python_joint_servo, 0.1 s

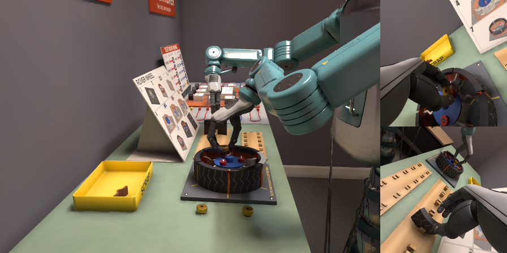R joints 51 46 -33 64 92 -91 -86, 494 -358 93, 0 0 -100, 1 100 0, 24, tips 15 27 125, 24 66 125, 7 66 125. L joints 61 13 -83 105 20 -105 99, 446 24 84, 0 0 -100, -95 -33 0, 17, tips 15 -32 124, 24 -64 125, 7 -64 125. Torso joints 340. Base. Camera 421 888 387, 13 -95 -27, -99 -13 -2
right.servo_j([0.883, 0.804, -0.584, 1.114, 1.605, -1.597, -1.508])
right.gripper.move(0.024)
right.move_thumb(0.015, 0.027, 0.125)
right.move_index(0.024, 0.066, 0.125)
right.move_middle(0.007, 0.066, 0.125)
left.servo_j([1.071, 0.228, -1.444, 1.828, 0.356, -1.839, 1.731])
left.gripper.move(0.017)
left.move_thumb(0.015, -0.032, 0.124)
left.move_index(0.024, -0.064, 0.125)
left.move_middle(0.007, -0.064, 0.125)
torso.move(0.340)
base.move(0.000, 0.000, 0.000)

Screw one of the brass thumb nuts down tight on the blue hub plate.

right.servo_j([0.882, 0.805, -0.584, 1.117, 1.605, -1.597, -1.506])
right.move_thumb(0.015, 0.028, 0.125)
right.move_index(0.023, 0.067, 0.125)
left.servo_j([1.080, 0.271, -1.465, 1.861, 0.359, -1.753, 1.653])
left.gripper.move(0.002)
left.move_thumb(0.015, -0.046, 0.120)
left.move_index(0.022, -0.056, 0.123)
left.move_middle(0.006, -0.057, 0.123)
